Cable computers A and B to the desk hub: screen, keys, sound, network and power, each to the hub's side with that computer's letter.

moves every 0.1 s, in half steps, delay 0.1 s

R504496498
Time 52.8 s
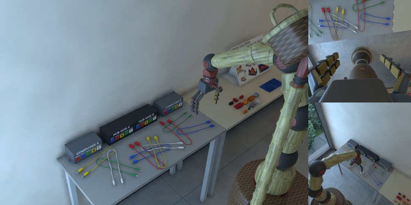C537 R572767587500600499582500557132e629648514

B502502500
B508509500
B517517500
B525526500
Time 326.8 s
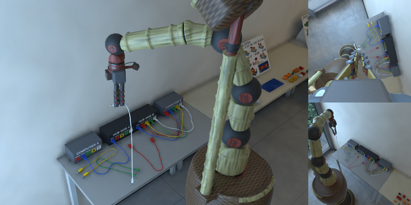C537 R465718534500600500466500594010e565627509

hold
hold
hold
hold
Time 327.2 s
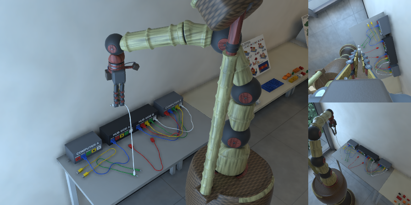C537 R465718534500600500466500594010e565627509

hold
hold
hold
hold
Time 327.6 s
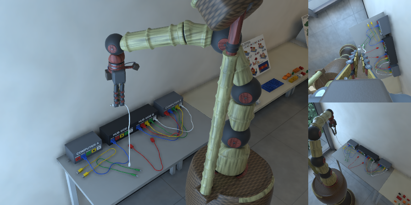C537 R465718534500600500466500594010e565627509

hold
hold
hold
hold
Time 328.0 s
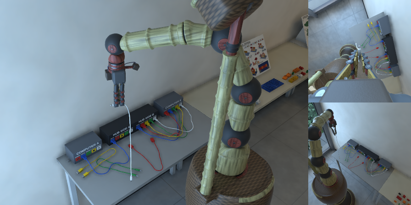C537 R465718534500600500466500594010e565627509

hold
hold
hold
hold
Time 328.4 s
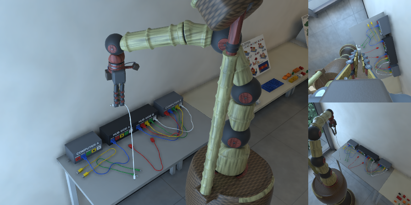C537 R465718534500600500466500594010e565627509

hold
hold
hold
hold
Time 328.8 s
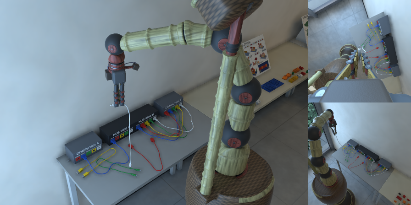C537 R465718534500600500466500594010e565627509

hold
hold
R523496512500494500500
R540496526500488500500
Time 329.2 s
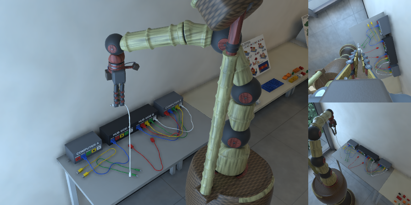C537 R465718534500600500466500594010e565627509

R552496534500486500500
R555496535500486500500
R552498534502484499500
R553496536502484499500
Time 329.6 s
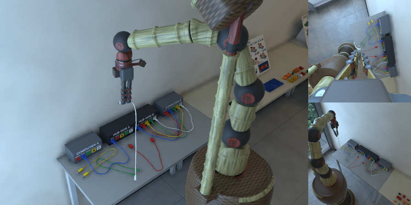C537 R473718540500600499458500591010e572626509

R566498545502484499500
R585496559500486500500
R598496569502486499500
R600494570501486497500
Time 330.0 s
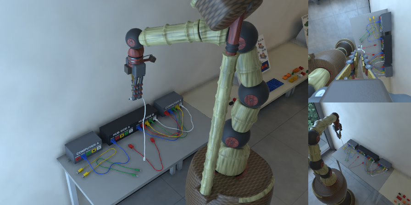C537 R485718549499600499448500586010e580625508

R598496569501484497500
R595498568501484497500
R596498569504484498500
R598498569503486497500
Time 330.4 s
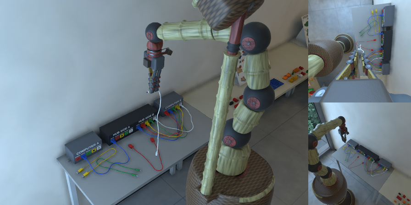C537 R504718563499600499440500580010e588624505

R600502568503486497500
R597510567501484497500
R580518557502484499500
R561524545502486499500
